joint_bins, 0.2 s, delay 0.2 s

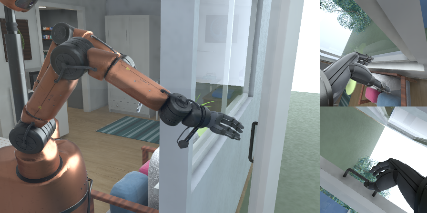R joints 23 22 -8 93 -81 -25 -22, 610 -455 1398, 72 -56 -42, 61 79 -1, 27, tips 13 20 104, 18 59 105, 3 60 105, -10 60 102. L joints -37 24 -3 108 -58 41 71, 472 -21 1371, 0 0 -100, -100 0 0, 81, tips 13 10 103, 18 -89 104, 3 -89 105, -11 -90 102. Torso joints 387. Camera 142 -1086 1691, 32 91 -27, 94 -33 1

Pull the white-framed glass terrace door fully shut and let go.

128 129 128 127 126 127 129 85 128 128 128 128 128 128 128 128 128 128 128 128 128 128 128 128 128 128 128 255 128 128 128 128 128 128 128 128 128 128 128 128 128
